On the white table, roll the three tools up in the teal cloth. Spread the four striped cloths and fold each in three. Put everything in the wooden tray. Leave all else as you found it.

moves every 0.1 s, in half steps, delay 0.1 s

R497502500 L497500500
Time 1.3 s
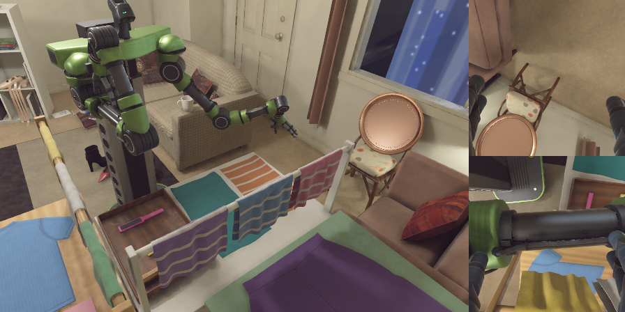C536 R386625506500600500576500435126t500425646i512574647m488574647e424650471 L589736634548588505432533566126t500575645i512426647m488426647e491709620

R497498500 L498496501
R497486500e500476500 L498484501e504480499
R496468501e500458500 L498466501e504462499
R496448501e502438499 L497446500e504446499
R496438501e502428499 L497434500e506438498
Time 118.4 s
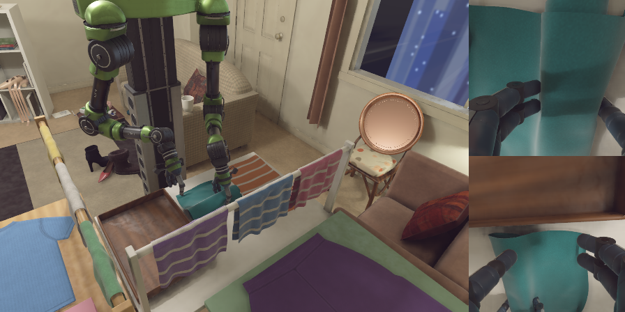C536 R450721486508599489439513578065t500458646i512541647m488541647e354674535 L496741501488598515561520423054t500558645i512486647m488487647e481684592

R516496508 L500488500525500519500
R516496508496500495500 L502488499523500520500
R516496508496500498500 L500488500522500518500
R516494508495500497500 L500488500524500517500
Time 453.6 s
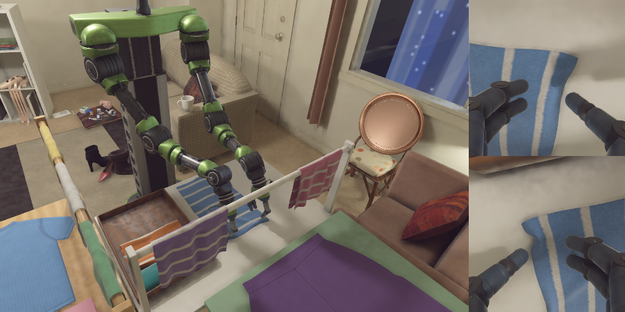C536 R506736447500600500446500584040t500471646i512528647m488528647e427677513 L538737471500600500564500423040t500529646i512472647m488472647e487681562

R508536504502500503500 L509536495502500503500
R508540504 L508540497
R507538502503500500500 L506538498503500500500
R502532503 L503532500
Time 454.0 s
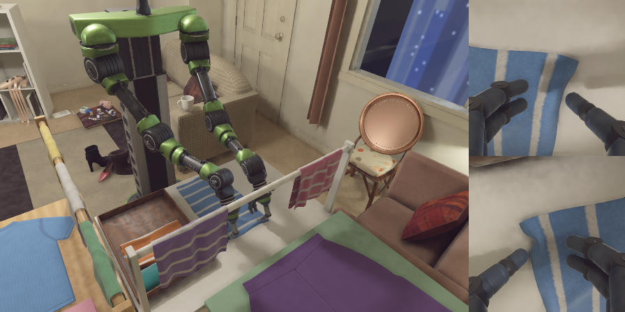C536 R507742447498600501446498584040t500471646i512528647m488528647e430672511 L540742470498600501564502423040t500529646i512472647m488472647e489678560

R500526503 L500526500
R497520502500500500500 L498518501500500500500
R498512501 L498512501
R498506501
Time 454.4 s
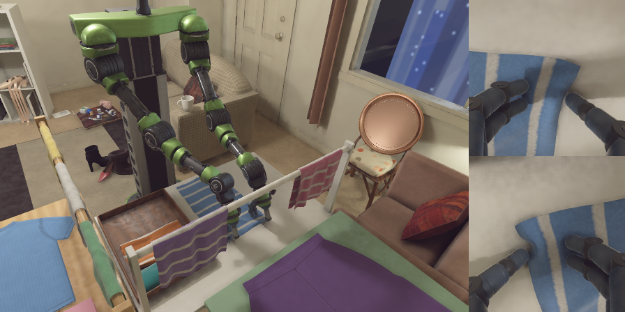C536 R508746447499600502446497584040t500471646i512528647m488528647e431670511 L540746470498600502564503423040t500529646i512472647m488472647e490676559

L500506503
hold
hold
Rt500504500i500495500m500496500 Lt500496500i500504500m500505500
Rt500505500m500495500 Lt500495500i500505500
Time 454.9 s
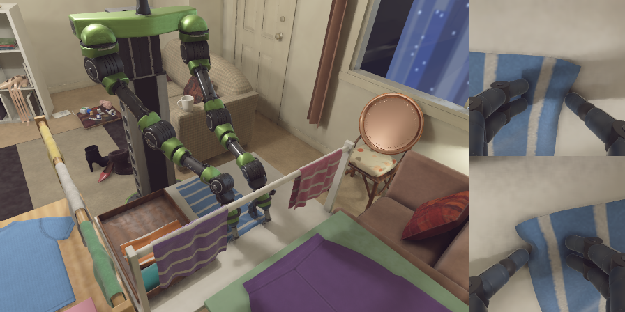C536 R508746447499600502446498584040t500472645i512528647m488528647e431670510 L540746470499600502564502423039t500529645i512472647m488472647e490676559

Ri500495500m500495500 Li500505500m500505500
Rt500505500i500495500m500495500 Lt500495500i500505500m500505500
Rt500505500i500495500m500495500 Lt500495500i500505500m500505500
Rt500505500i500495500m500495500 Lt500495500i500505500m500505500
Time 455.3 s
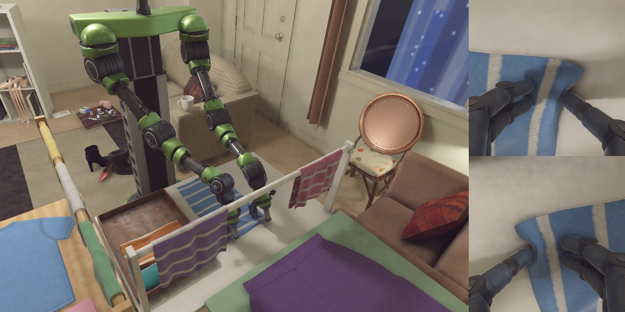C536 R508746447499600502446498584030t500476645i512523647m488523647e431670510 L540746470499600502564502423030t500525645i512477647m488477647e490676559

Rt500505500i500495500m500495500 Lt500495500i500505500m500505500
Rt500505500i500495500m500495500 Lt500495500i500505500m500506500
Rt500505500i500494500m500495500 Lt500495500i500505500m500506500
Rt500505500i500494500m500495500 Lt500495500i500505500m500506500
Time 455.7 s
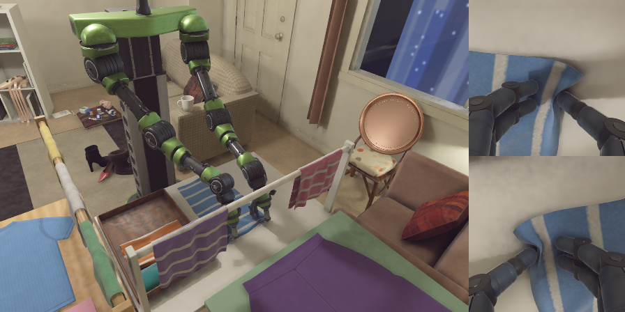C536 R508746447499600502446498584017t500482645i512516647m488516647e431670510 L540746470499600502564502423018t500518645i512484647m488484647e490676559

Rt500505500i500494500m500495500 Lt500495500i500505500m500506500
Rt500505500i500494500m500495500 Lt500495500i500505500m500506500
Rt500505500i500494500m500495500 Lt500495500i500505500m500506500
Rt500505500i500494500m500495500 Lt500495500i500505500m500506500
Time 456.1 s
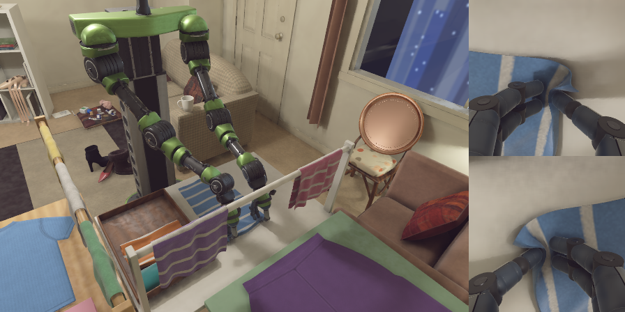C536 R508746447499600502446498584006t500488646i512510647m488510647e431670510 L540746470498600502564502423006t500513645i512489647m488490647e490676559

Rt500505500i500494500m500495500 Lt500495500i500506500m500506500
Rt500506500i500494500m500494500 Lt500495500i500506500m500506500
Rt500504499i500493499m500493499 Lt500499499i500507499m500507499
Rt500502499i500497499m500493499 Lt500499499i500508499m500503499
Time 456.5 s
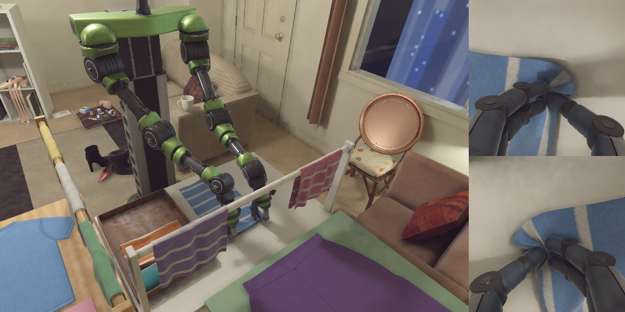C536 R508746447499600502446498584000t500490647i512506648m488507648e431670510 L540746470498600502564502423000t500510647i512492648m488493648e490676558

Rt500512495i500490496m500491496 Lt500492497i500506497m500506497
Rt500520491i500485493m500486493 Lt500484493i500511494m500512494
Rt500526486i500480490m500482490 Lt500477488i500516491m500518491
Lt500476487m500519490
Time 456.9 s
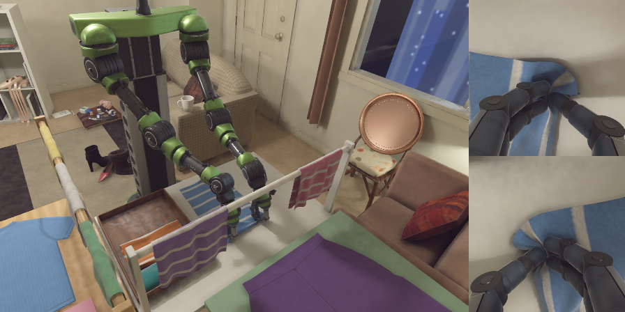C536 R508746447499600502446498584000t500490647i512504648m488506648e431670510 L540746470498600502564502423000t500510646i512495647m488494647e490676558

Ri500481490 Li500517491
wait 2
R496502501 L498502504499500498500
R496496501496500498500 L497496505498500497500
R495486504493500495500 L495486507493500495500
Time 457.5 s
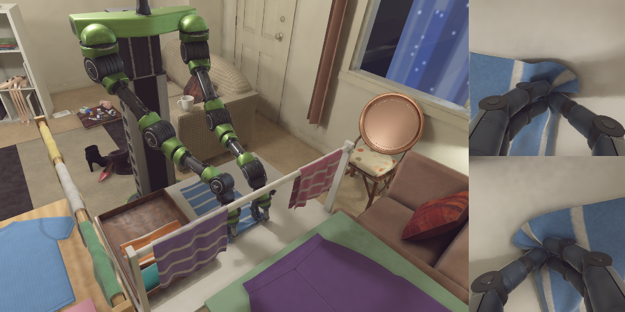C536 R508746447499600502446498584000t500490646i512504648m488506647e431670511 L540746470499600501564501423000t500510646i512495647m488494647e489677559

R493476508489500493500 L493476508492500493500
R489466512488500492500t500524487 L492466512488500492500
R486458514487500490500 L490460516487500490500
R481454521486500488500 L485454522486500488500
